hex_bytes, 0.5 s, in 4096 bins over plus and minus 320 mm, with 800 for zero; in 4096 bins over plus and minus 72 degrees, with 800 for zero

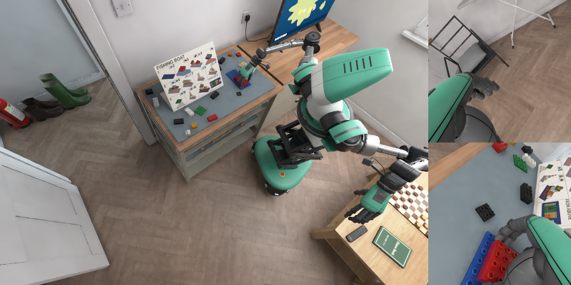R 263 1016 1029, -2 100 2, -82 0 -57, 60, tips 15 9 124, 24 84 125, 7 84 125, -10 43 56, -22 42 51. L 605 789 139, 0 100 -1, 58 0 82, 96, tips 15 12 123, 21 -106 124, 4 -106 125, -13 -107 122, -28 -104 102. Base. Camera 1054, 4 88 46, 100 -4 0

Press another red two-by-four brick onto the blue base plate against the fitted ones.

8008008008008008003EE8007D37FF8018208007F68328008067F48178037F1822800800800800800800000800800800800800800800800800800800800800800800800800800
